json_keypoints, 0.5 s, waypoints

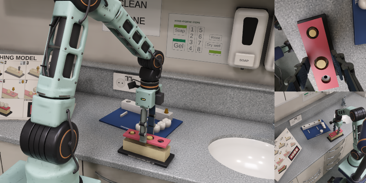R 409 -143 95, 0 0 -100, 99 -14 0, 51. Base. Camera -515 -394 639, 88 28 -37, 32 -95 4
{"arm": {"points": [409.3, -142.9, 215.2, 374.0, -138.5, 95.3, 444.4, -148.4, 95.2]}, "base": [0.0, 0.0, 0.000]}

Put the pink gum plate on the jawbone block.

{"arm": {"points": [409.0, -143.2, 205.0, 378.3, -139.5, 85.1, 439.4, -148.1, 85.0]}, "base": [-0.1, -0.1, 0.000]}
